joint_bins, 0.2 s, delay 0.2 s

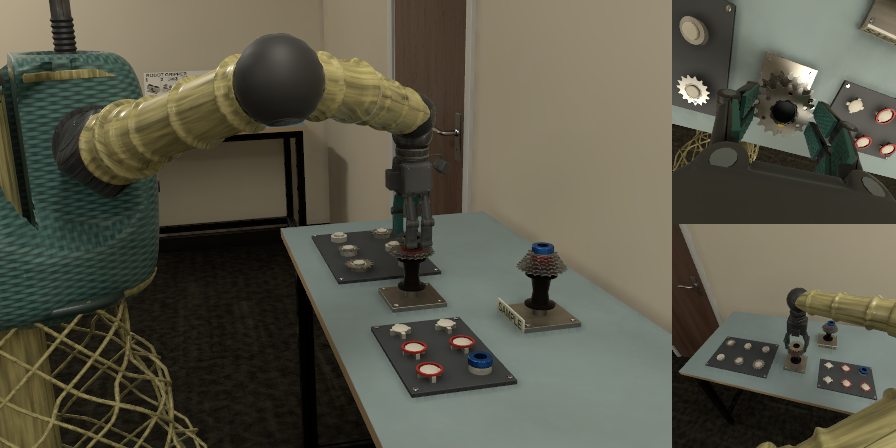R joints 140 67 36 120 -77 -76 55, 606 -399 138, 0 1 -100, -21 -98 -1, 71. Torso joints 617. Base. Camera -95 -1578 564, 40 87 -28, 91 -42 -3

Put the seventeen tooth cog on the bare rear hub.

127 128 127 128 127 130 129 137 128 128 128 128
